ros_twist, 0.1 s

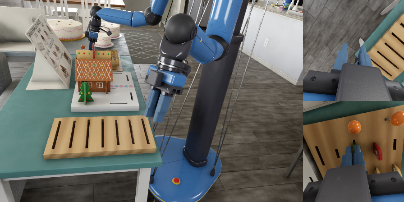R 457 -454 88, 17 -3 -98, -16 -99 0, 7. L 413 448 217, 28 19 -94, 31 -94 -10, 26. Base. Camera 625 903 549, -35 -79 -50, -93 35 9

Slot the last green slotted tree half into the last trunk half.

right_twist: {linear: {x: 0.002, y: 0.000, z: 0.067}, angular: {x: 0.00, y: 0.00, z: 0.00}}
right_gripper: {position: 0.008}
left_twist: {linear: {x: 0.000, y: 0.000, z: 0.000}, angular: {x: 0.00, y: 0.00, z: 0.00}}
left_gripper: {position: 0.026}
cmd_vel: {linear: {x: 0.000, y: 0.000}, angular: {z: 0.00}}
